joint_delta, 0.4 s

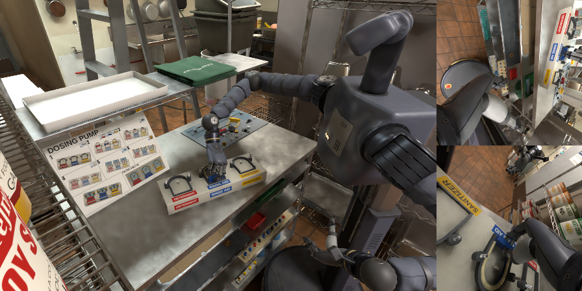R joints 83 47 -103 94 123 -51 -89, 503 -133 84, 21 11 -97, -41 91 2, 8, tips 14 36 124, 23 59 125, 5 59 125, -10 43 56, -22 42 50. L joints -53 23 28 138 91 -79 61, 193 176 102, -13 -99 -5, -51 3 86, 96, tips 15 12 123, 21 -106 124, 4 -106 125, -13 -107 122, -28 -104 102. Torso joints 780. Base. Camera 531 671 771, -4 -83 -56, -100 6 -1

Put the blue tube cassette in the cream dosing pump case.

R500499500500500500500505t500497500i500503500m500503500r500500500l501499500 B500500500
